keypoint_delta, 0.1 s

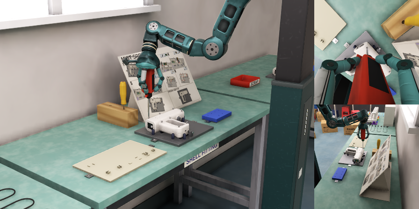R -36 478 1719, 1 100 1, 35 -1 94, 39, tips 0 -23 150, 26 15 151, -25 15 151. Base. Camera 674, 0 30 95, 100 0 0

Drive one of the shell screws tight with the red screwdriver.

R500508500505500514495500486t500523488i459484475m540480474 B500500500
